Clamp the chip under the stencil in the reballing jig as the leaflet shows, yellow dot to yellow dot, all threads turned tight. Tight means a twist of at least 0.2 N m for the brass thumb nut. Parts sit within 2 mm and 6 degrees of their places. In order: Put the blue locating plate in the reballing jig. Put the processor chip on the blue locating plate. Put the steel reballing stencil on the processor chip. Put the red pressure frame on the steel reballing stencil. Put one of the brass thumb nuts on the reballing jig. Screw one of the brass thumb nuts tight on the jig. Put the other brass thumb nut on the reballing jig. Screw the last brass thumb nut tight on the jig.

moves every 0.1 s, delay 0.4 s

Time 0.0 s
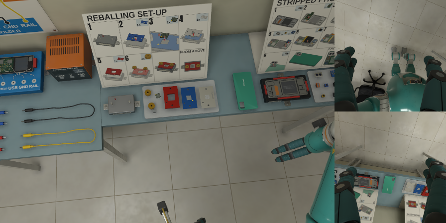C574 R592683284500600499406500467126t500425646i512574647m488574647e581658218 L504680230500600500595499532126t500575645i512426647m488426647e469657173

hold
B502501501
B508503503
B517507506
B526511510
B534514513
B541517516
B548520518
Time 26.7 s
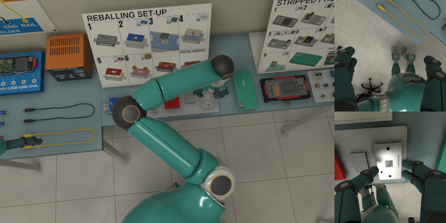C574 R539738340500600500600500509044t500469645i512530646m488530647e473673305 L396680276500600500582499558126t500575645i512426647m488426647e378657212

hold
hold
hold
Rt500505500i500495500m500495500
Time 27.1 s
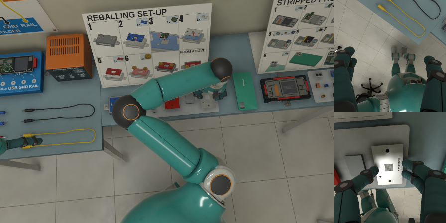C574 R539742340500600500600500509044t500469645i512530646m488530647e473676306 L396680276500600500582500558126t500575645i512426647m488426647e378657212

hold
Rm500495500
Rt500499500i500495500m500495500
Ri500500501m500495500
Ri500501500m500495500
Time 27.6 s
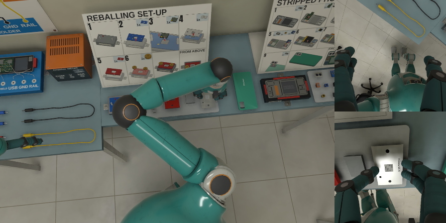C574 R539742341500600500600500509039t500471645i512527646m488528647e473676306 L396680276500600500582500558126t500575645i512426647m488426647e378657212

Rt500502500i500499500m500499500
Rt500506499i500496499m500497499
Rt500507499i500495499m500496499
hold
hold
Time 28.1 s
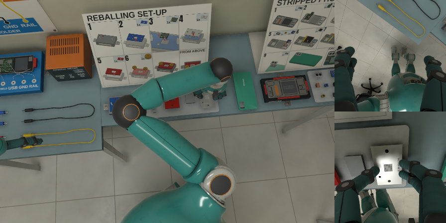C574 R539742341500600500600500509037t500471645i512525647m488524647e473676306 L396680276500600500582499558126t500575645i512426647m488426647e378657212

R500493500
R499485499500501500500
R492476499500504500500
R482472498500509500500
R465478497500517501500
R450488495500524501500
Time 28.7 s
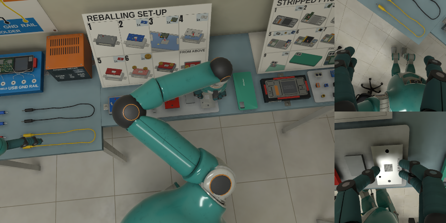C574 R539741341500600500600500509036t500472646i512524647m488524647e473675306 L396680276500600500582500558126t500575645i512426647m488426647e378657212

R442495494500530500500
R439499494499534500500
R439500495499537501500e481528464
R439500495500538502500e486523465
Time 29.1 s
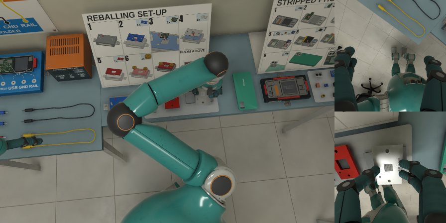C574 R531731340500600500600500494035t500472646i512524647m488524647e469674298 L396680276500600500582500558126t500575645i512426647m488426647e378657212

R440500494500539501500
R443500494499538501500e493516473
R456500496499529501500e501483472
R471500498500518501500e506466476
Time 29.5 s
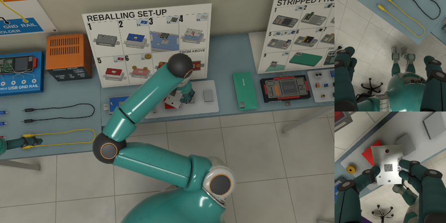C574 R505729338501600500586499449035t500472646i512524647m488524647e458687282 L396680276500600500582500558126t500575645i512426647m488426647e378657212

R477499498501512501500e506473481
R479500498500511501500e504484487
R479500498500512501500e504487489
R473500497500514501500e505486489
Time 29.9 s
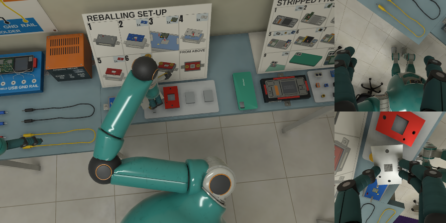C574 R482730336501600499549499413034t500473646i512524647m488524647e455690269 L395680277500600500582499558126t500575645i512426647m488426647e378657212

R464500496500516500500e504489489
R462502496500515500500e503492491
R468505497500512501500e502495495
R479508498500508501500e501498497
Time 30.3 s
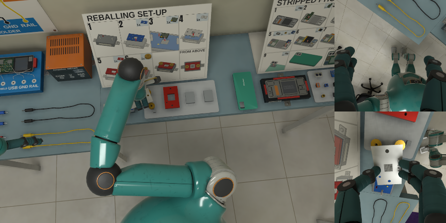C574 R473730335500600500533500406034t500473646i512524647m488523647e457681262 L396680276500600500582500558126t500575645i512426647m488426647e378657212

R489510500e501498499
R496508500
hold
hold
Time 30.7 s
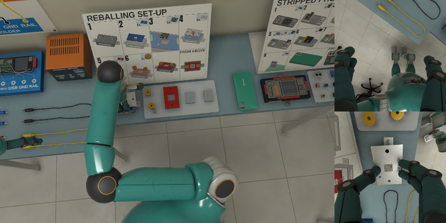C574 R458731333500600500513500401034t500473646i512524647m488523647e459678258 L396680276500600500582500558126t500575645i512426647m488426647e378657212

R500501500
R500503500
R500505500
R500507500e500499500
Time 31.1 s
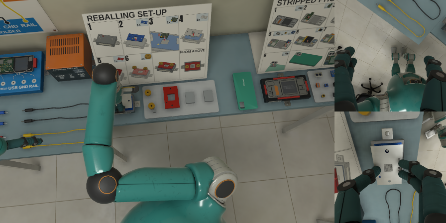C574 R455734333500600500510500400033t500473646i512523647m488523647e459677258 L396680276500600500582500558126t500575645i512426647m488426647e378657212

R500509500e501497500
R500509500
R500508500
R500505500
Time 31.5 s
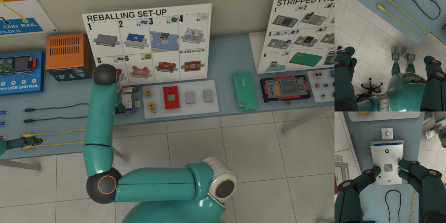C574 R455735333500600500510500400033t500473646i512523647m488523647e459678258 L396680276500600500582500558126t500575645i512426647m488426647e378657212

R500503500
R500502500
hold
hold
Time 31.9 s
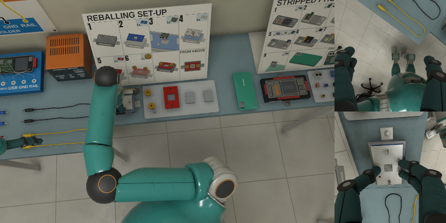C574 R455739333500600500510500400033t500473646i512523647m488523647e459678258 L396680276500600500582499558126t500575645i512426647m488426647e378657212

Rt500504499i500498499m500497499
Rt500501499i500501499m500501499
Rt500498500i500505500m500505500
Rt500496500i500506500m500506500
Ri500507501m500506501
Ri500506501m500506501
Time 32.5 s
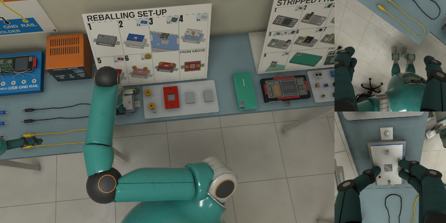C574 R455739333500600500510500400034t500473646i512523646m488523647e459678258 L396680276500600500582499558126t500575645i512426647m488426647e378657212

Ri500503500m500502500
Ri500500499
Ri500499500m500499500
R500499500
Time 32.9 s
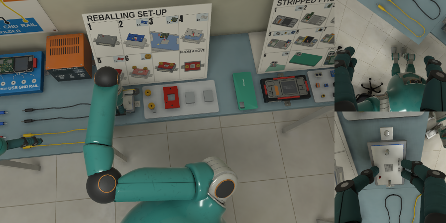C574 R455739333500600500510500400042t500470645i512529646m488529647e459678258 L396680276500600500582500558126t500575645i512426647m488426647e378657212

R500495500
R500488500
R506481501500496500500e501497501
R517476503500490500500e500499503
R530479505500479500500e501496506
R541487506500467500500e502494510
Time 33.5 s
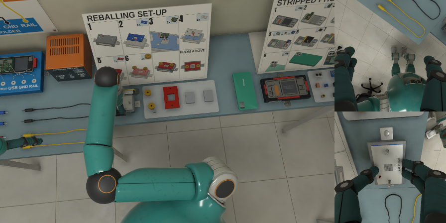C574 R455739333500600500510500400044t500469645i512530647m488530647e459678258 L396680276500600500582500558126t500575645i512426647m488426647e378657212

R547495507500458499500e503492511
R546499508501454499500
R544499507501452499500e505489515
R543500506501452499500e503495518
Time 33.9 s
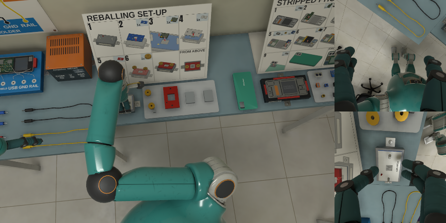C574 R462730334500600500526500403044t500469645i512530647m488530647e459676259 L396680276500600500582499558126t500575645i512426647m488426647e378657212

R542502506500455499500e499505522
R540503507500460499500e498510525
R535505506500468499500e498512525
R529508504501476499500e498512520
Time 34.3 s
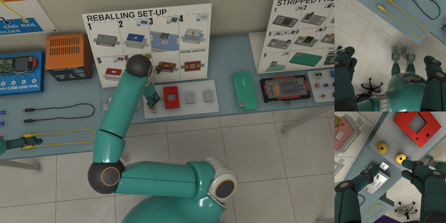C574 R482728337499600500579501439044t500469645i512530647m488530647e461672265 L396680276500600500582499558126t500575645i512426647m488426647e378657212

R519511503501484500500e499510515
R509513502500491500500
R503510501
R501504500500499499500
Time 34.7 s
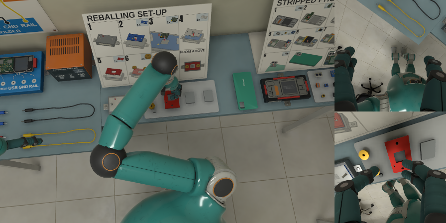C574 R499730339500600500600500493044t500469645i512530647m488530647e461675275 L396680276500600500582499558126t500575645i512426647m488426647e378657212

R500501499
hold
hold
R500505500
